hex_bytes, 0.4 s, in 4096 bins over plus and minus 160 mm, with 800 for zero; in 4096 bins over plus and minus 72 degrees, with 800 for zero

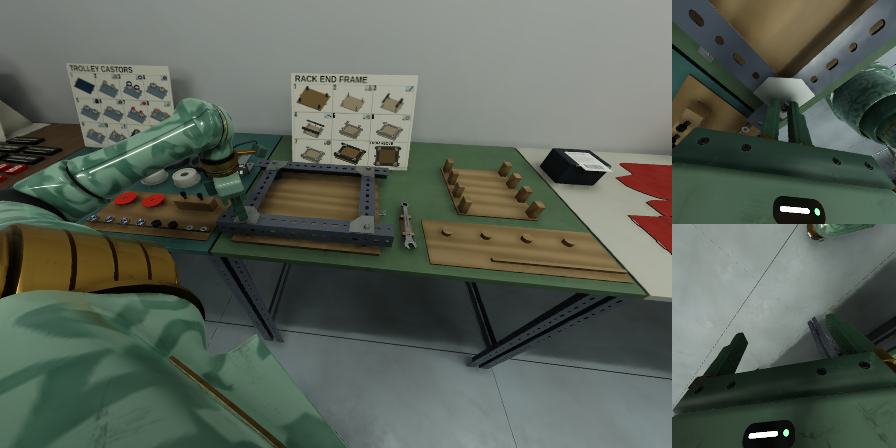R 487 239 -225, 1 100 0, -74 1 67, 110. L -229 371 400, 0 100 1, 46 1 -89, 12. Base. Head 42 46. Camera 447, 0 72 70, 100 0 0

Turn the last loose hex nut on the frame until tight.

8008008008008008000007FD7F97EC8017FA566C9A800800800800800
